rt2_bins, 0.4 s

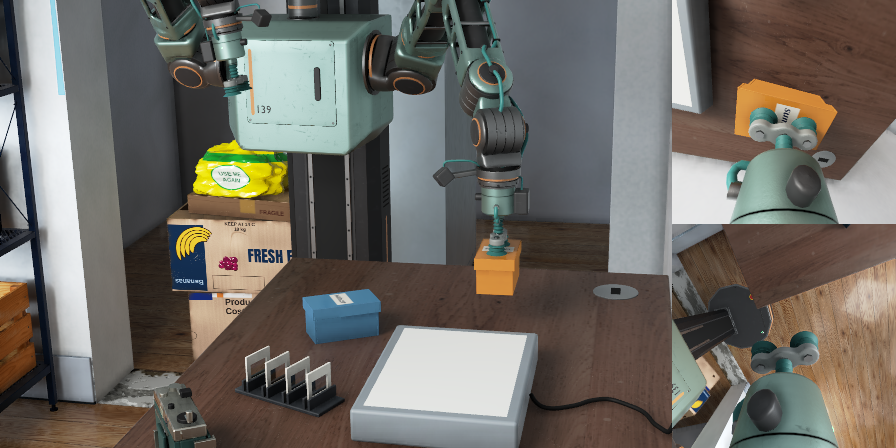R 457 46 1071, -2 15 -99, 100 4 -2, 40. L 557 539 853, 0 1 -100, -99 -13 0, 0. Camera 2211 938 1386, -89 -36 -28, -37 93 -3

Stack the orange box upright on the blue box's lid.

0 128 128 128 128 128 128 0 139 108 148 128 128 104 255
